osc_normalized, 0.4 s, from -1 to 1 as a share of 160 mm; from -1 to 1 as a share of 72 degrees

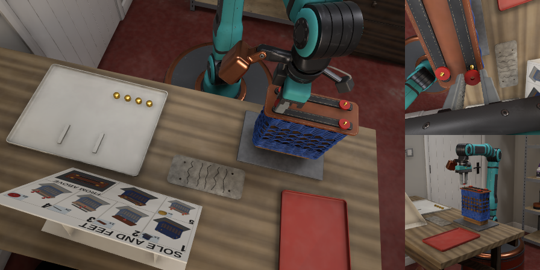R 481 96 283, 0 -1 -100, 99 -17 0, 26. Base. Camera 823 -95 826, -41 2 -91, -6 100 5

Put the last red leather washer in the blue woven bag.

[0.002, 0.015, -0.004, 0.000, 0.000, 0.000, 1.00, 0.000, 0.000, 0.000]
